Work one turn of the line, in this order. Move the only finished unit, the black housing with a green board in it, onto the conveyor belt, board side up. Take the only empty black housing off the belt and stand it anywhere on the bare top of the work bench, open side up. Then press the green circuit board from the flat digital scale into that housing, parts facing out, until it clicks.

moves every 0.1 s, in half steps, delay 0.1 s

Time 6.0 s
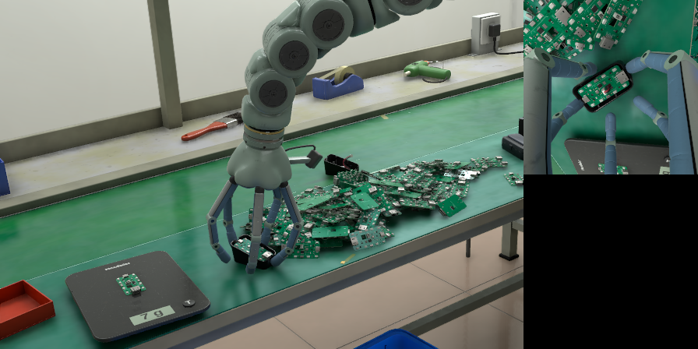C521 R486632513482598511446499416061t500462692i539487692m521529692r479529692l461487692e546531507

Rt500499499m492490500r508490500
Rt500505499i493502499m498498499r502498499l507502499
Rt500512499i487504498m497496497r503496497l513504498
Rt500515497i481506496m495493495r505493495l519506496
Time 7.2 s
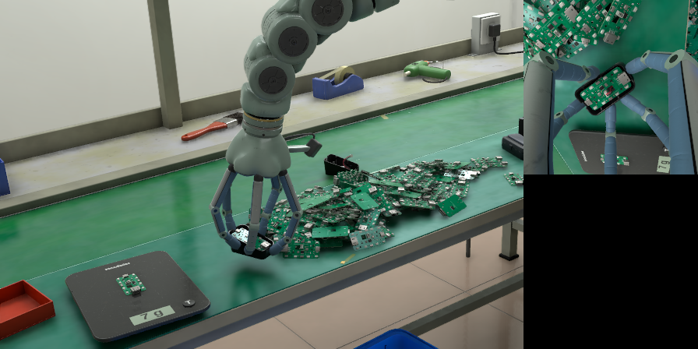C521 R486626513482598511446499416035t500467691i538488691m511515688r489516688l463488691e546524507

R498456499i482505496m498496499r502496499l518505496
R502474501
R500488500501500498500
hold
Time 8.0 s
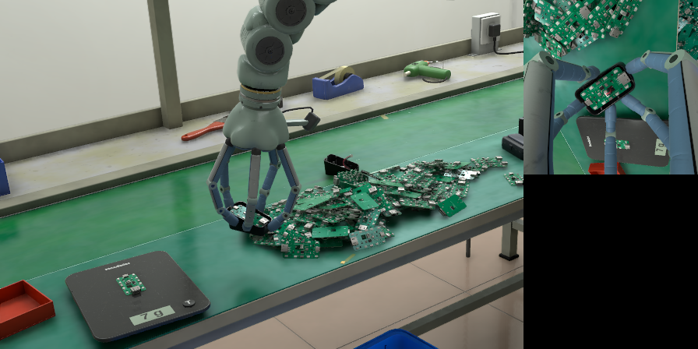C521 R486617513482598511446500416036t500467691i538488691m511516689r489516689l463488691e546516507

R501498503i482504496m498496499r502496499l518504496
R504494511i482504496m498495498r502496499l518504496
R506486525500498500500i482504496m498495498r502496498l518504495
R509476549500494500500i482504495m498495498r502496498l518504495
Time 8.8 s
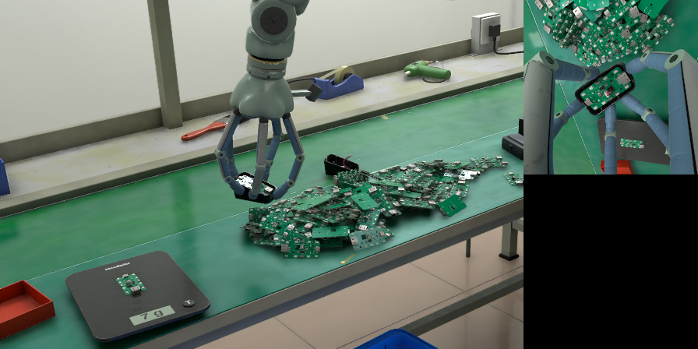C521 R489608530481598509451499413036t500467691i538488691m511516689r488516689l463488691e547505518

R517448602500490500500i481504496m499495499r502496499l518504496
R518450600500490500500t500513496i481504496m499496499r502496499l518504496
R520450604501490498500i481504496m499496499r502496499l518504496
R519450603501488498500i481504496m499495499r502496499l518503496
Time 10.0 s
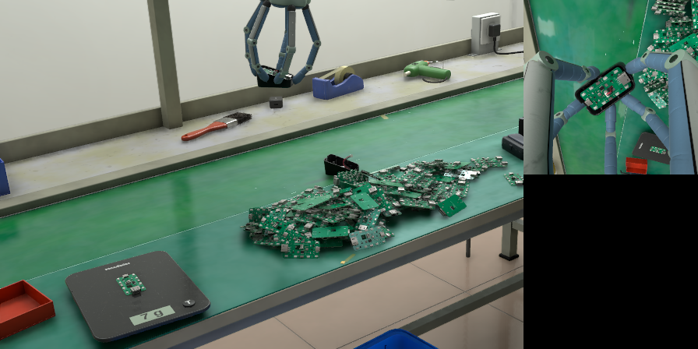C521 R500577592480598505473499404036t500467691i538488691m511516689r488516689l463488691e560489562

R506484532i481504496m499495498r501496499l519503496e505518521
R502492514i481504496m499495498r501496499l519503496e501512507
Ri481503496m499496498r501496499l519503496
Ri481503496m499496499r501496499l519503496
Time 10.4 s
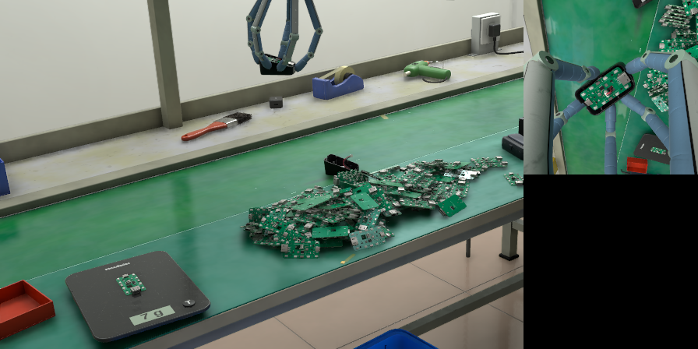C521 R501574598480598504474499403036t500467691i538488691m511516689r488516689l463488691e561492567

Ri481503496m499496499r501496499l519503496
Ri481503496m499496499r501496499l519503496
Ri481503496m499496499r501496499l519503496
Ri481503496m499496499r501496499l519503496
R500506500i481503496m499496499r501496499l519503496e501504498
R500518500i481503496m499495499r501496499l519503496e501516498
R500532500i481503496m499496499r501496499l519503496e500528500
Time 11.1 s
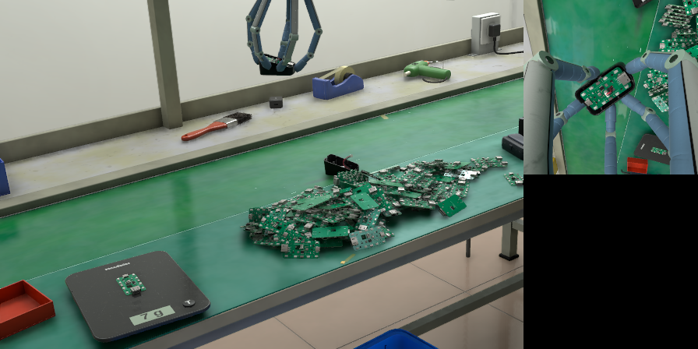C521 R501575598480598505474499403036t500467691i538488691m511516689r488516689l463488691e561493567

R499542502i481503496m500496498r501496499l519503496e502536501
R499540502i481503496m500496498r501496499l519503496e502534501
R500532500i481503496m500496499r501496499l519503496e502528501
R501532498i481503496m500496499r501496499l519503496e503528499
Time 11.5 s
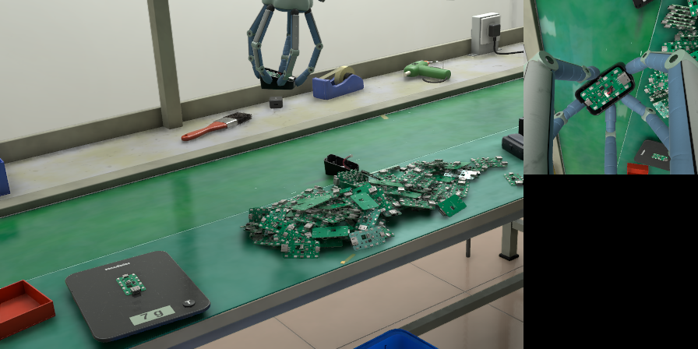C521 R501582599480598505474499403036t500467691i538488691m511516689r488516689l463488691e561499567

R503534499i481503496m500496499r501496499l519503496e501532498
R502536501i481503496m500495499r501497499l519503496e501536498
R500530500i481503496m500496499r501497499l519503496e500532500
R500530500i481503496m500496499r501497499l519503496e502530501
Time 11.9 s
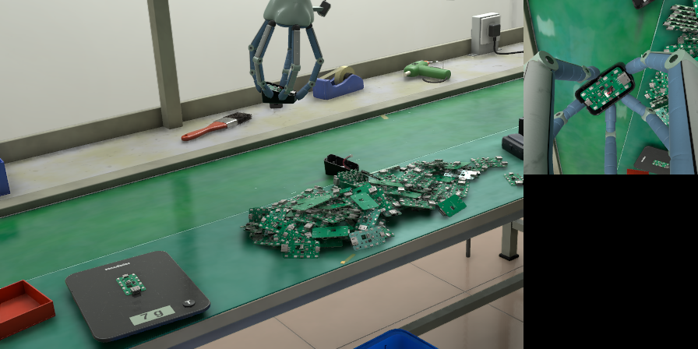C521 R501589599480598505474499403036t500467691i538488691m511516689r488516689l463488691e561506567

R500532500i481503496m500496499r501497499l519503496e502532501
R500536500i481503496m500496499r501497499l519503496e501536498
R500530500i481503496m500496499r501497499l519503496e501532498
R500530500t500514496i481503496m500496499r501497499l519503496e503530499
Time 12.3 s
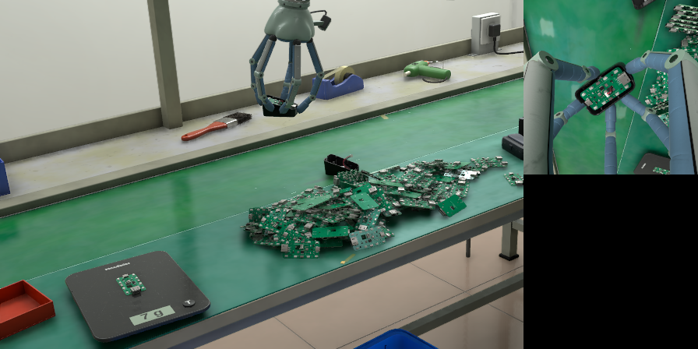C521 R501596599480598505474499403036t500467691i538488691m511516689r488516689l463488691e561513567

R500534500i481503496m500496499r501497499l519503496e502532501
R500536500i481503496m500496499r501497499l519503496e500536500
R500534500i481503496m500496499r501497499l519502496e501534498
R500530500i481503496m500496499r501497499l519502496e501530498
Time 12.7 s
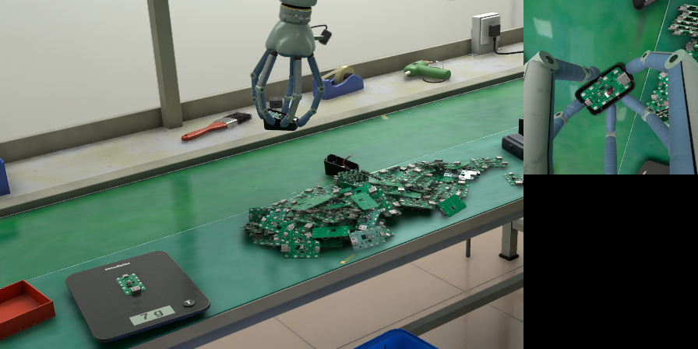C521 R501603599480598505474499403036t500467691i538488691m512516689r488516689l463488691e561520567

R498528499i481503496m500496499r501497499l519502496e501526498
R500522500i481503496m500496499r501497499l519502496e502522501
R500524500i481503496m500496499r501497499l519502496e502524501
R500526500i481503496m500496499r501497499l519502496e503528499
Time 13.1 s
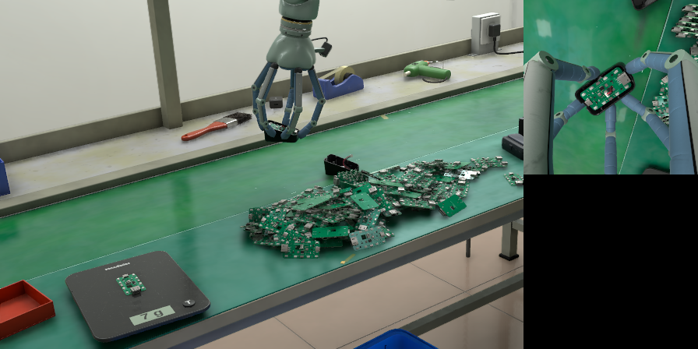C521 R501609599480598505474499403036t500467691i538488691m512516689r488516689l463488691e561525567

R500530500i481503496m500496499r501497499l519502496e501530498
R500526500i481503496m500496499r501497499l519502496e503526499
R500528500i481503496m500496499r501497499l519502496e503528499
R500524500i481503496m500496499r500497499l519502496e503530499
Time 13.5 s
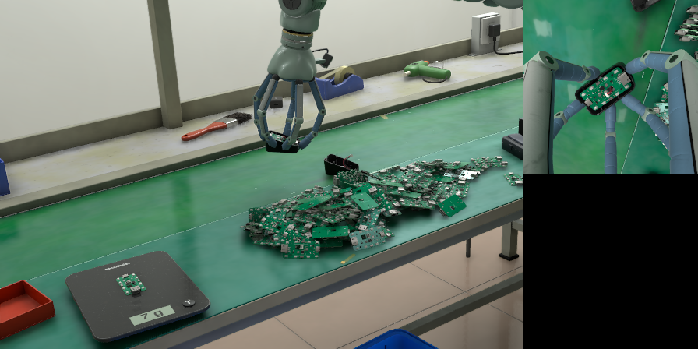C521 R501614599480598505474499403036t500467691i538488691m512516689r488516689l463488691e561531567

R500516500i481503496m500496499r500497499l519502496e503524499
R500504500i481503496m500496499r501497499l519502496e503512499
Ri481503496m500496499r501497499l519502496e503504499
Ri481503496m500496499r500497499l519502496
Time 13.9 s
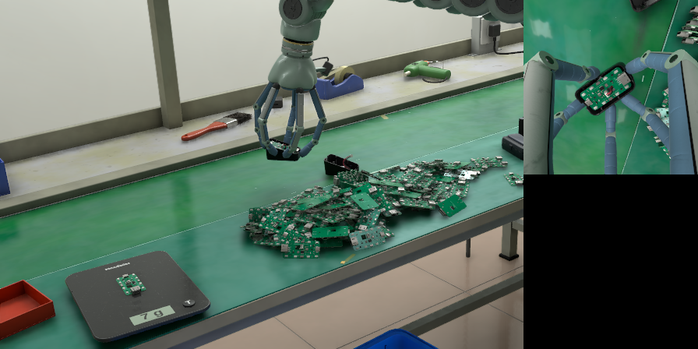C521 R501618598480598505474499403036t500467691i538488691m512516689r488516689l463488691e561536567

Ri481503496m501496499r500497499l519502496
Ri481503495m501496499r500497499l519502496
R500502500i481503495m501496499r500497499l519502496
R500510500i481503495m500496499r500497499l519502496
R500522500i481503496m500496499r500497499l519502496
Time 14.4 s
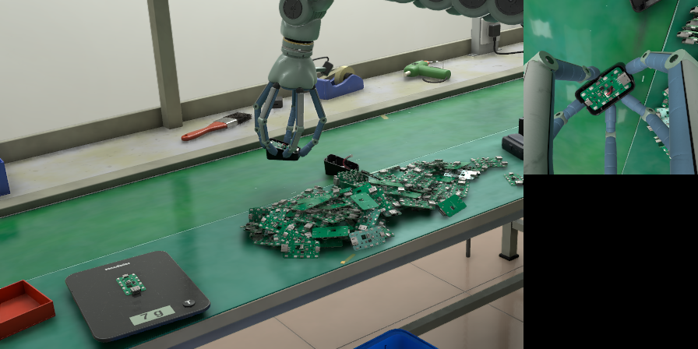C521 R501618598480598505474499403036t500467691i538488691m512516689r488516689l463488691e561536567

R499540502502498501500i481503496m501496499r500497500l519502496
R500552500i481503496m501496499r500497500l519502496
R503552499i481503496m501496500r500497500l519502496
R500542500i481503496m501496499r500497499l519502496
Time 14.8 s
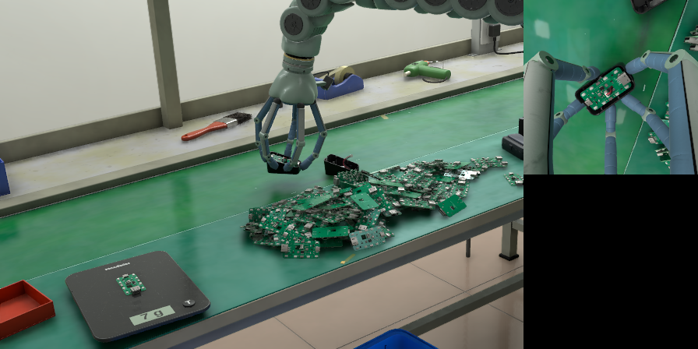C521 R501627598480598505475500403036t500467691i538488691m512516689r488516690l463488691e560539568

R502528501i481503496m500496499r501497499l519502496
R500516500t500510497i485502497m500497499r500497499l514502497
Rt500504499i495501499m500499500r500499500l505501499
R500502500t500499500i501500500m500501500r500501500l499500500
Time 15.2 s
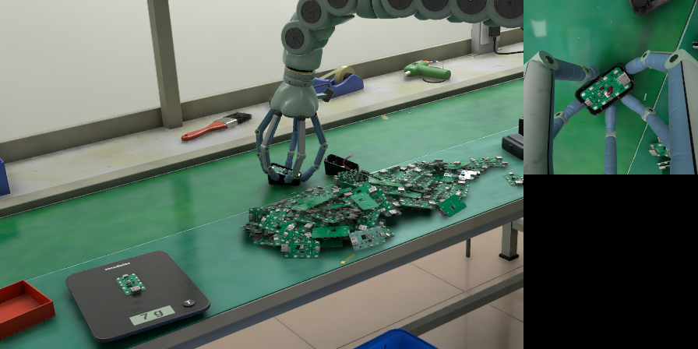C521 R501632599480598505475500403036t500467691i539487691m512516689r488516689l463488691e560542568

Rt500499500i501500500m501501500r499501500l499500500
Rt500499500i501500500m502502500r498502500l499500500
Rt500499500i502499500m502503500r498503500l498499500
Rt500495500i505498500m505507501r495507501l495498500
Rt500489500i510497500m512516502r488516502l490497500
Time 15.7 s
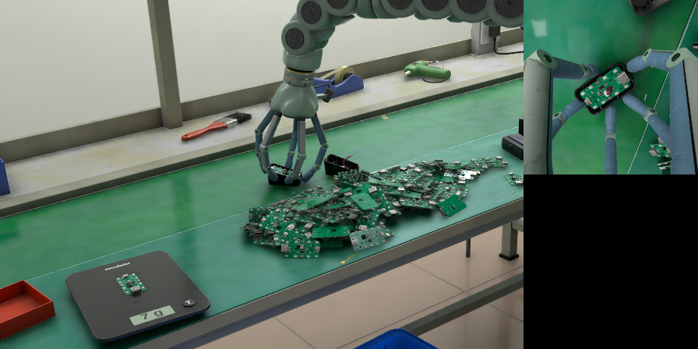C521 R501632599480598505475500403044t500464692i541487691m514519689r486519690l460487691e560542568

Rt500491500m512516501r488516501
Ri503499500m508511501l497499500
Ri498500500m504505500r497505500l502501500
Ri497501500l503501500
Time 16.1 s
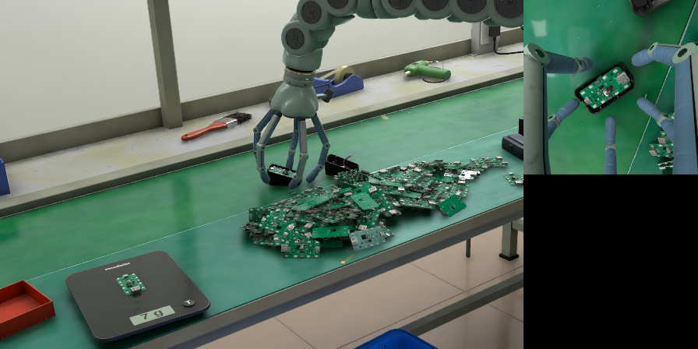C521 R501632599480598505475500403078t500454691i550484691m526536691r474536691l452484691e560542568

Ri496501500m501501500l504501500
Ri496501500
hold
hold
R500492500t500494500i505498500m504505500r496505500l495498500
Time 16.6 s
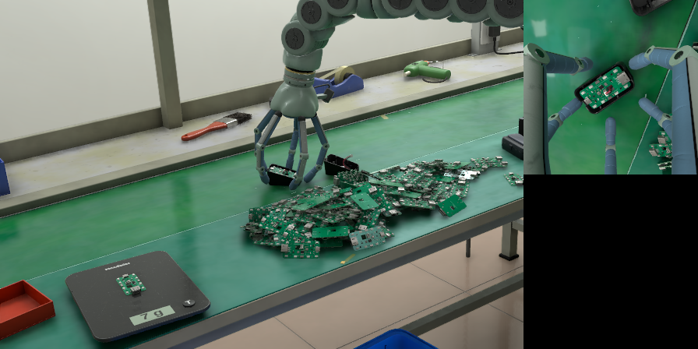C521 R501632599480598505475500403080t500454692i545485691m527537691r473537691l456486691e560542568

R500482500t500489500i511497500m507509500r493510500l489496500
R502464501t500485500i515495500m509513500r491513500l485495500
R504452502497498501500t500484500i516495500m510514500r490514500l484495500
R512446504496494504500t500483500i516495500m510514500r490514500l484495500
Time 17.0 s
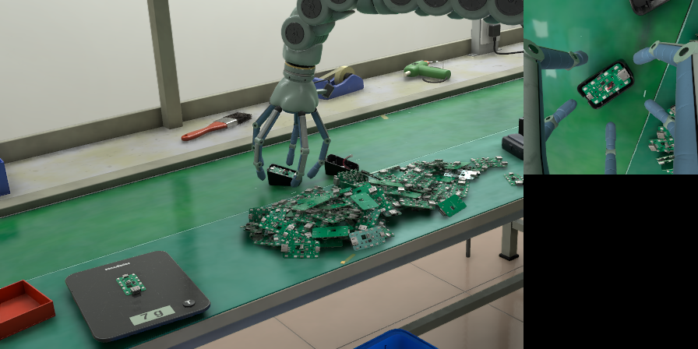C521 R501628599480598505475500403103t500442692i555482691m534547691r466547691l445482692e561539568

R522450506492488507500
R535460511488482510500
R541472516485478513500
R548480515481474515500
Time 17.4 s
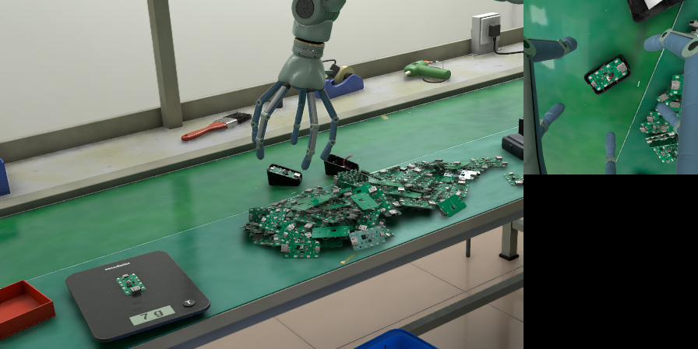C521 R505618600475597499483494402136t500425692i570477692m544560691r456560691l430477692e567529572

R550482516480472517500
R551484518480470517500
R549484518480470517500e548524557
R549486518480472517500e541536558
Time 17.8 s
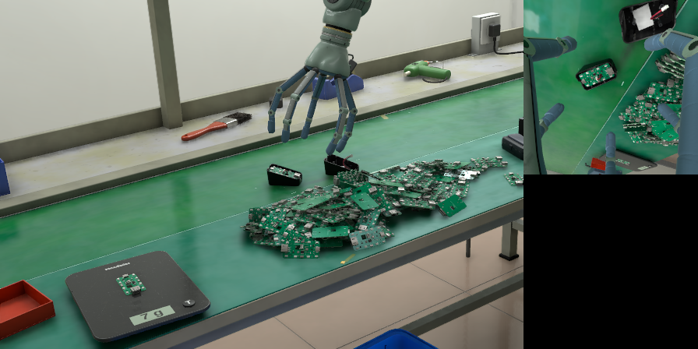C521 R515614602465592481504481402137t500425692i571477692m544560691r456560691l429477692e579525584

R548488515481472515500
R547496518481474515500
R542510514482474514500e536568562
R536516513485478513500e536562562
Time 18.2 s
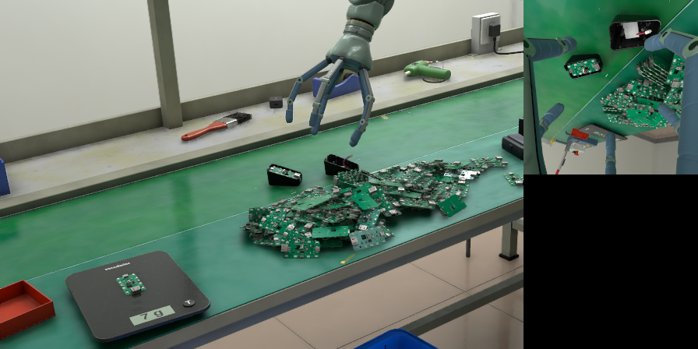C521 R525611604461584462526470408137t500425692i571477691m544560691r456560691l429477692e588534596

R530520508487482509500e533560554
R520520505490488506500e525556539
R513516502493494505500e515536523
R504506500e508516511
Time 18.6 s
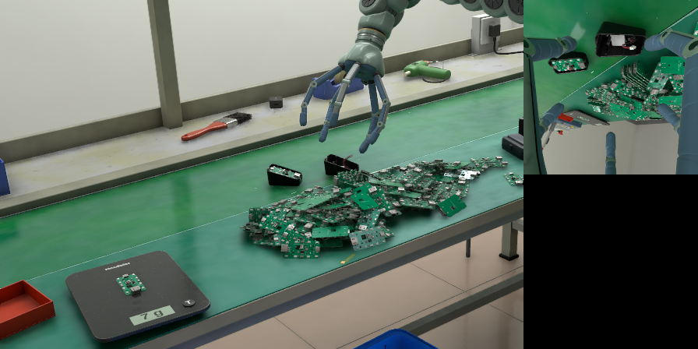C521 R531614605461577450540465415137t500425692i571477691m544560691r456560691l429477692e594545606

Re502508505
R500500500
R500500500500498500500
hold
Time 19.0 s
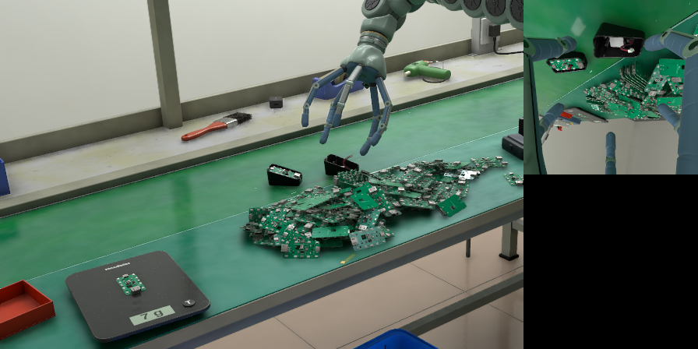C521 R531615605460576448541464416137t500425692i571477691m544560691r456560691l429477692e595547607

hold
hold
hold
R497502496500502500500
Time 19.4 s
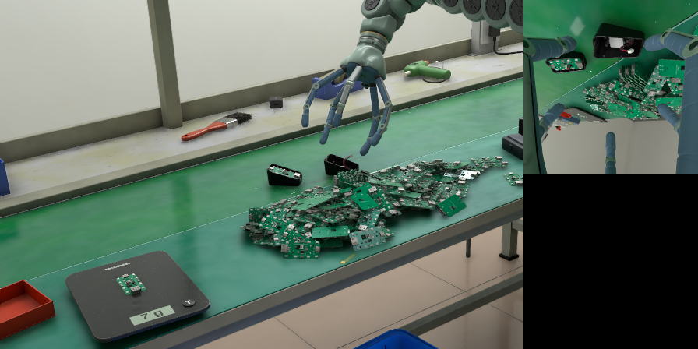C521 R531615605461576448541464416137t500425692i571477691m544560691r456560691l429477692e595549608

R494506490e501470494
R491512478500504500500e498454490
R493518474500506500500
R492520471
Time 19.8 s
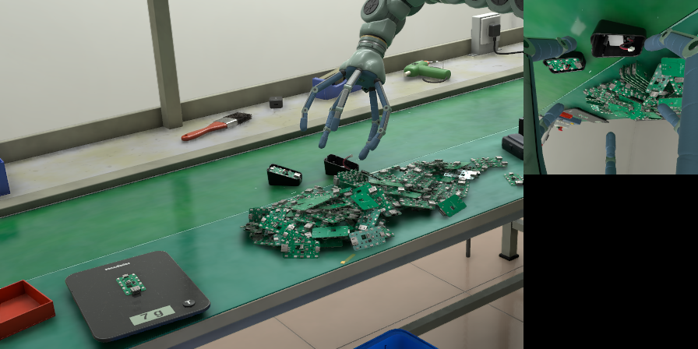C521 R530617602459575448540464416137t500425692i571477691m544560691r456560691l429477692e595544607

R495524479503504499500
R495522487
R497520492
R501516498
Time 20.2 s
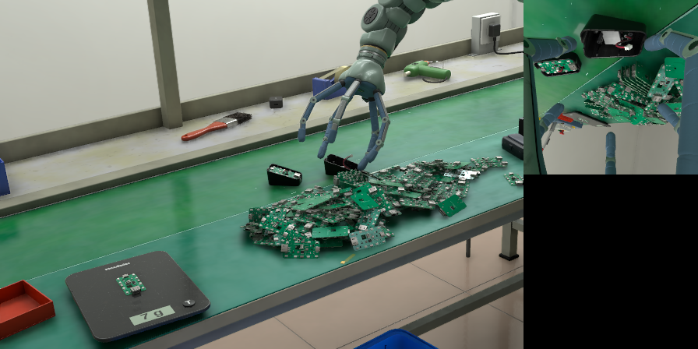C521 R529621599459576450538464415137t500425692i571477691m544560691r456560691l429477692e594540604

R500508500
R500504500
Rt500508500i497501500m498498500r502497500l502501500
Rt500513500i492503500m495493500r505493500l507502500
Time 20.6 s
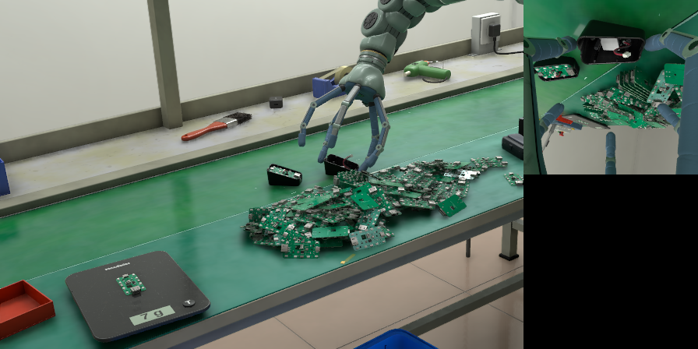C521 R529623598459576450538464414137t500425692i570477691m544560691r456560691l429477692e594541604

Rt500513500i489504500m493490500r507490500l511504500
Rt500502500i489504500m493491500r507491500l511504500
Rt500496500i495502500m499498500r502498500l502501500
Rt500501500i490503500m497495500r503495500l505502500
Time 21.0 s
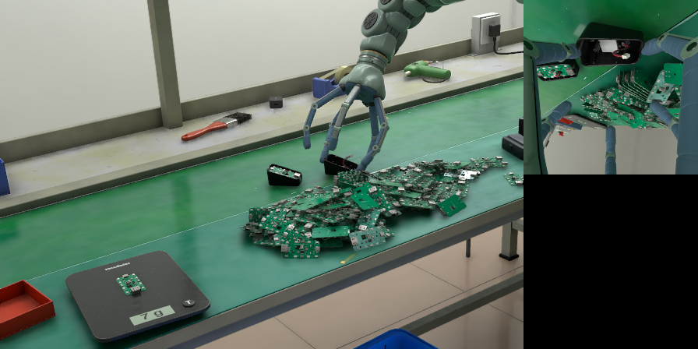C521 R529623598459576450537464414114t500433692i564479691m536550691r464549691l441481692e594541604

Rt500506500i489504500m496494500r504494500l506502500
R500496500t500513500i484505500m492489500r508489500l512504500
R500490500t500515499i483506499m493490499r507490499l511504499
R500480500t500515499i482506499m495493499r505493499l508503499
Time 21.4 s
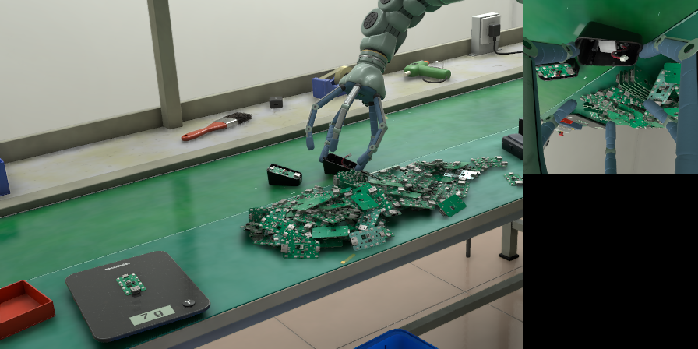C521 R529623598459576450538464414100t500433691i561480692m530541691r470541691l450484692e594541604

R500474500t500512500i485505500m499499500r501499500l501500500
R500470500t500509501i488504500m503503501r497503501l496499501
R499468502t500508501i489503500m504505501r496505501l494498501
R499474502t500507500i490503499m504505500r496505500l494498500
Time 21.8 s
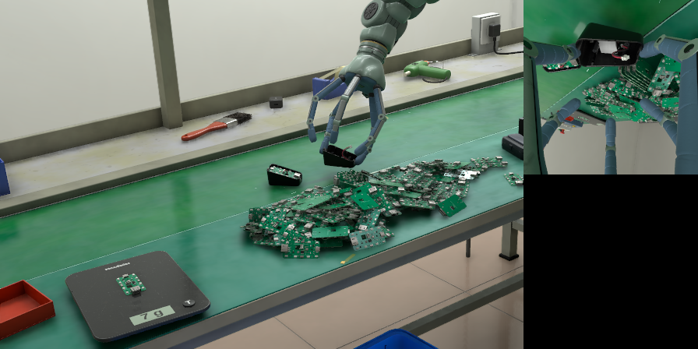C521 R529617598459576450537464414096t500434691i562480692m529540691r472539691l452484692e594538603

R499484502t500506500i491503500m503504500r497504500l495498500
R500494500i492503500m502503500r498503500
hold
Rt500509500i486504500m498497500r502497500l504501500
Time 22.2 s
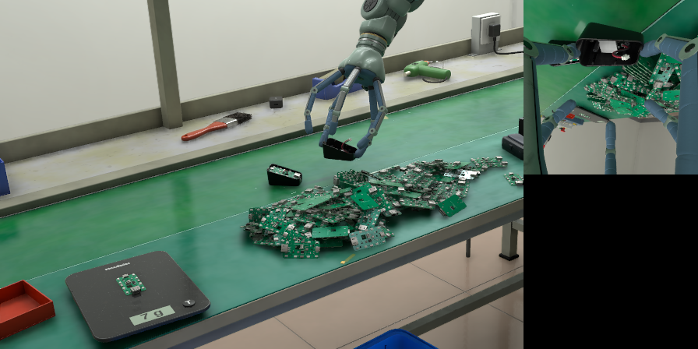C521 R529614598459576450537464414104t500434691i563480692m532544691r468544691l446483692e595535603

Rt500512500i482506499m495493499r505493499l508503499
Rt500513500i481506499m495493499r505493499l509503499
Rt500511500i484505499m498498500r502498500l503501500
Rt500509500i487504500m502503501r498503501l497499501
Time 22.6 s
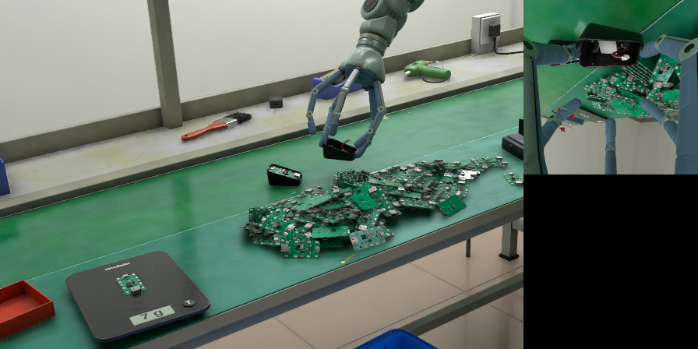C521 R529615598459576450538464414093t500435691i562480692m528538691r473538691l455485691e595535603

R497496496t500506500i490503500m504505501r496505501l493498501
R493490492500502500500i491503500m504505500r496505500l493498500
R484482483500504500500t500505500i491503500m503504500r497504500
R474472472500506500500i492503500r498503500l497499500
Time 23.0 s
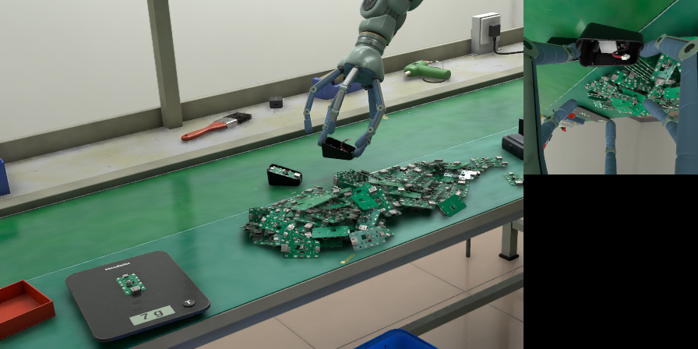C521 R528613597458576450537464414103t500434691i562480692m532543691r469543691l448483692e594534602

R463466457500506500500t500507500i489504500m499499500r501499500l501500500
R454466444501510498500t500512500i483505499m495494499r505494499l507502499
R444474437501512498500t500513500i481506499m494492499r506492499l509503499
R439486430501514498500t500512500i483506499m497496500r503496500l506502500
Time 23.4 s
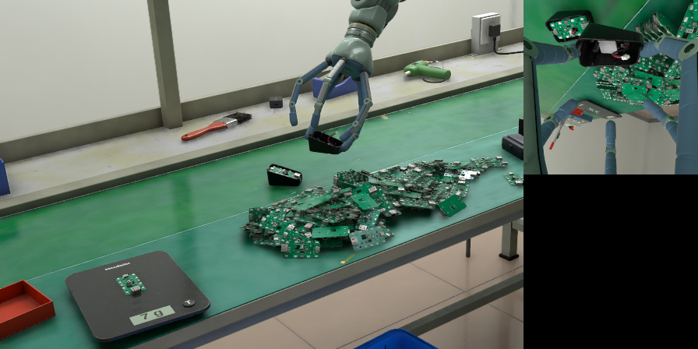C521 R519606588455576453531464412098t500435691i562480692m529540691r471540691l451484691e591526596

R435496428500516500500t500509500i486504499m501501500r499501500l499500500
R436498426502516501500t500507500i488504500m503504501r497504501l495498501
R435502423503516499500t500506500i490503500m504505500r496505500l494498500
R432500424503516499500i491503500m503505500r497504500l495498500
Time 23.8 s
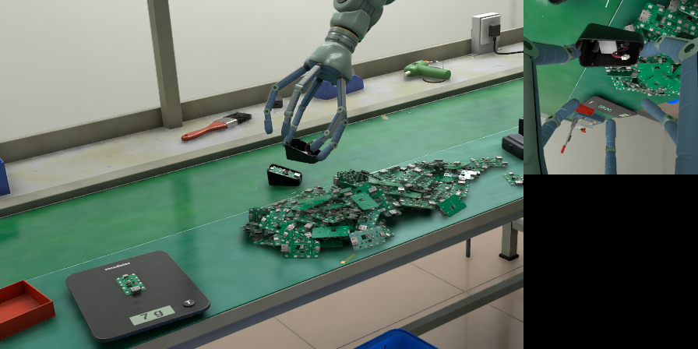C521 R506606573451577459521465409098t500435691i562480692m530541691r471541691l451484691e584520583

R434500425501516498500t500505500i492503500r497503500l496499500
R434502425500516500500m502502500l497499500
R432502426502516501500t500507500i489504500m499499500r501499500l501500500
R432500424502516501500t500511500i484505499m496495500r504495500l506502500
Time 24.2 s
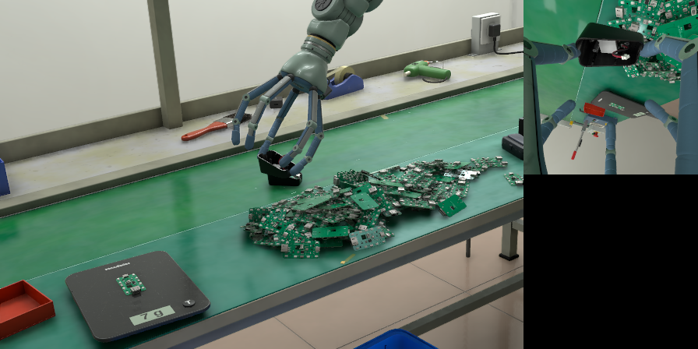C521 R492606558448578465511465407105t500434691i562480692m532545691r468544691l446482691e575519569

R434502425502516501500t500513500i482506499m494492500r505493500l509503500
R436502426502516501500t500512500i483505499m497495500r503496500l506502500
R435500428502516501500t500509500i487504500m501501500r500501500l499500500
R434500425500516500500t500507500i489504500m503504500r497504500l495498500
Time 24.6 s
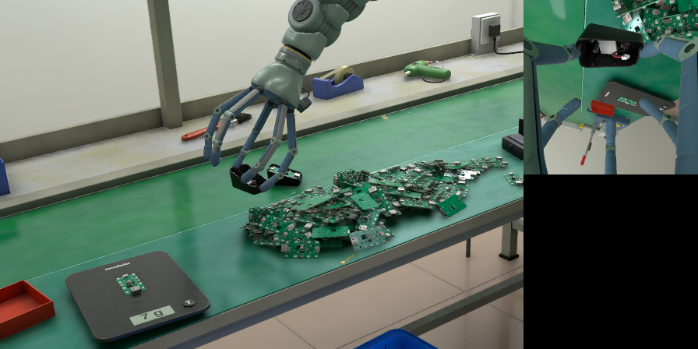C521 R478607543445578472500466406094t500435691i562480691m528538691r472538691l454485691e567520554

R436504426500516500500t500506500i490503500m504505500r497505500l494498500
R437508429502514501500i491503500m503504500r497504500l495498500
R443518439502512501500t500505500i492503500m502503500r498503500l496499500
R454530448502510501500m502503500r498502500
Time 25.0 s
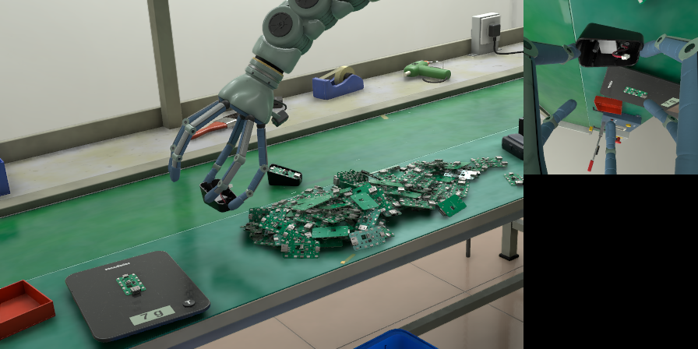C521 R465608528443579478490467406103t500434691i562480692m532544691r468543691l447483691e559525541

R465542463t500508500i488504500m499499500r501499500l502501500
R475550474t500511500i484505499m496494500r504494500l507502500
R486550484t500513500i482506499m494492499r506492499l509503499
R494546490t500511500i483505499m497496500r503496500l505502500
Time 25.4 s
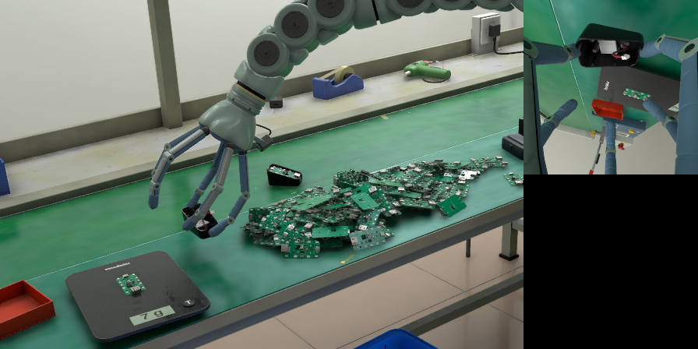C521 R458617521442579480487467406099t500435691i562480691m530541691r470541691l451484691e553535535

R496532496t500509500i487504499m501501500r499501500l499500500
R498522499t500507501i489504500m503504501r497504501l495498501
R500514500t500506500i490503500m504505500r496505500l494498500
R499510502t500506500i491503500m503504500r497504500l495498500
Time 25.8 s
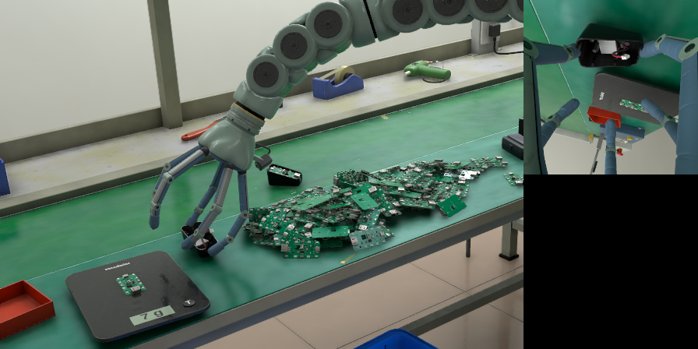C521 R457623519442579480487467406099t500434692i562480691m530541691r470541691l450484692e552541534

Rt500505500i493502500m503504500r497504500l495499500
Rt500500501i499500500m506508500r494508500l491497500
Rt500494500i505498500m510513500r490513500l486495500
Rt500493500i507498500m509513500r490513500l486496500
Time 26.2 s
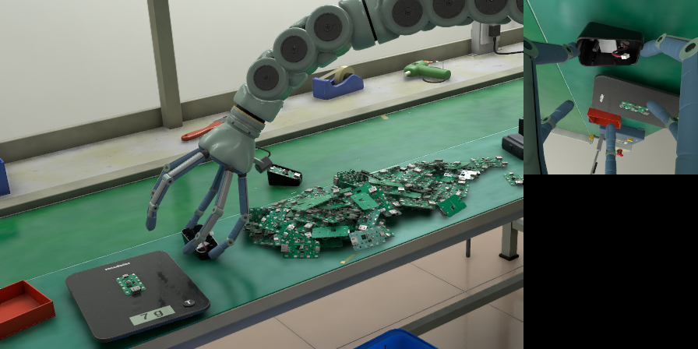C521 R457624520442579480487467406114t500432692i563479691m536549691r465549691l441481692e551542534

Rt500494500i507498500
Rt500497500
Ri502499500
Rt500501500
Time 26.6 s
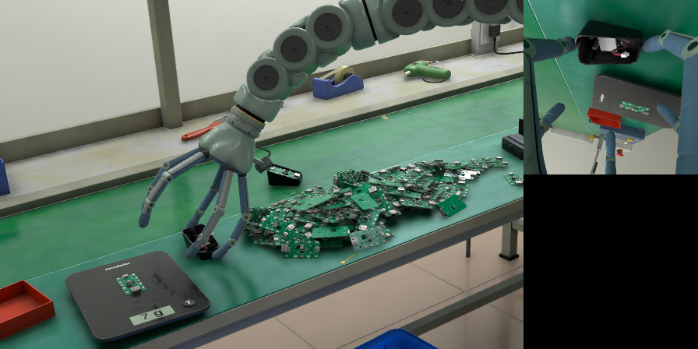C521 R457624520442579480487467406135t500426692i569478692m543559691r457560691l430477692e551542534

hold
Ri502499500
hold
Ri503499500
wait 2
R500496500
R501488498i504499499
R501474498i502499499
R499464497497502501500t500503500i498501500m498497500r502498500l502501500
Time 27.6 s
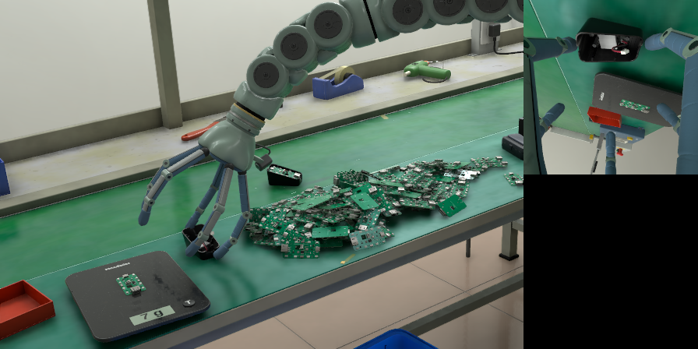C521 R457622520442579480487467406135t500427692i572477691m543559691r457560691l430477692e552541534

R491460491495502502500t500505500i492503500m497496500r503496500l504501500
R486464480494502504500i489504500m497495500r503496500l504501500
R477476464488504505500i495502500m497495500r503496500l505501500
R469488454485506508500t500501500i496501500m497496500r503496500l505501500
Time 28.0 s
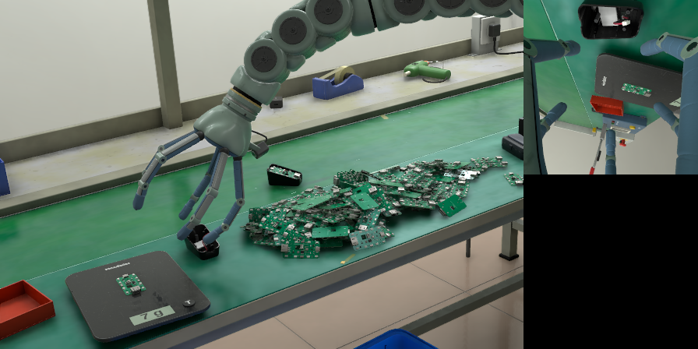C521 R455615517440577478486463408125t500431692i563480691m540555691r460556691l434479692e552538533

R462502446479508510500t500502500l505502500
R460512440479508512500t500503500l503501500
R459516438478508514500t500504500r501499500
R457510439480508514500t500504500i493502500m496494500r505494500l507502500
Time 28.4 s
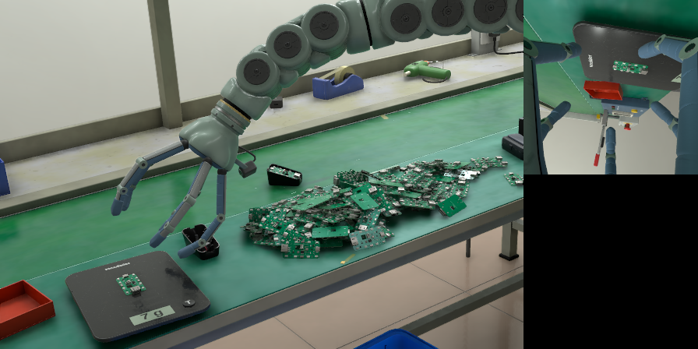C521 R447615505434570471484450415118t500434692i561480691m538552691r462552691l439480691e550544530

R464508447481508511500t500501500i500500501m500500501r500499500l501500500e489544472
R470512456484506510500i502499500m501501500l498499500
R477504469489504508500i503499500
R485502481493504505500
